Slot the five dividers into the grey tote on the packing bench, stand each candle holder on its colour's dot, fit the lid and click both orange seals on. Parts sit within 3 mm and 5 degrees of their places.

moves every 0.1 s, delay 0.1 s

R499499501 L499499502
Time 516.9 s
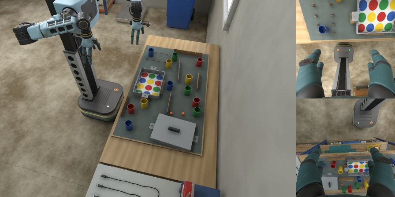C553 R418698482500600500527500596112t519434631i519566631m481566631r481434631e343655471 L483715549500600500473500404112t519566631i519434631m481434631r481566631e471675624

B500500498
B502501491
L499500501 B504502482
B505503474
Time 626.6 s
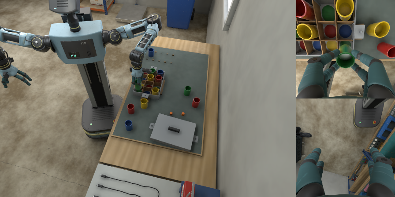C553 R306726450500600500599500515112t519434631i519566631m481566631r481434631e265682513 L485752476500600500477500403025t519520630i519479630m481479630r481521631e512685547

L499512502
L499503501
hold
L500499501
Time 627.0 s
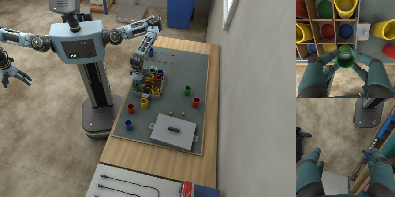C553 R306726450500600500599500515112t519434631i519566631m481566631r481434631e264682513 L485759476500600500477500403025t519520630i519479630m481479630r481521631e512686545

hold
hold
L500499502
L501499502i501515496m501516495r501484495
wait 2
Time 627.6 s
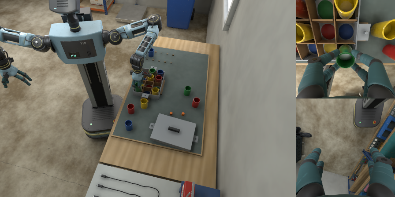C553 R306726450500600500599500515112t519434631i519566631m481566631r481434631e264682513 L485759476500600500477500403025t519520630i519479630m481479630r481521631e512685546

hold
L500508500
L500516499
L499517499
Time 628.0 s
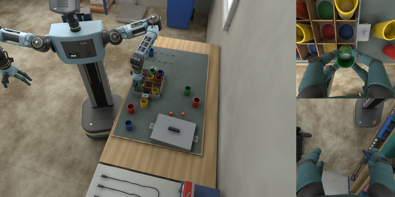C553 R306726450500600500599500515112t519434631i519566631m481566631r481434631e264682513 L485760476500600500477500403025t519520630i519480631m481479631r481521631e512686546

L500511500t500494498i501512496m501512496r501488496
Lt500498499i500504499m500504499r500496499
L500500501t500501500i500499500m500499500r500501500
Lt500503500i500497500m500497500r500503500
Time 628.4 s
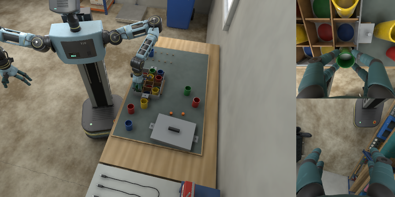C553 R306726450500600500599500515112t519434631i519566631m481566631r481434631e264682513 L485764476500600500477500403026t519521630i519479631m481479631r481522631e513687544

Lt500504500i500496500m500496500r500504500
hold
Li500497500m500497500
Li500497500
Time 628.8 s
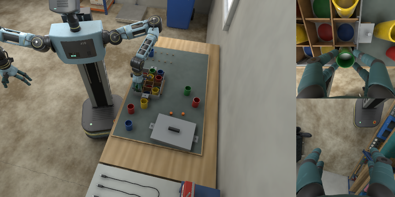C553 R306726450500600500599500515112t519434631i519566631m481566631r481434631e264682513 L485764476500600500477500403035t519525630i519474631m481474631r481526631e513687544

L499498501t500501501r500501500
L499489500m500499500r500501500
L499479496t500502501
L496474479r500501500
L493476459t500503500i500497500m500497500r500503500
